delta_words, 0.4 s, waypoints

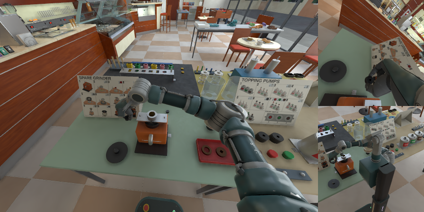R -168 440 342, 1 100 0, -91 1 41, 9, tips 15 30 124, 16 64 125, 6 44 63, -10 41 57, -22 41 52. Base. Head 6 46. Camera 636, 0 72 69, 100 0 0

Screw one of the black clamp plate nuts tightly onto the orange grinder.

R right 49 up 38 away 2 tipnear 1 ccw 44 tipleft 1 close 9t502518494i502483494m500500499r500501499l500500500 B500500500
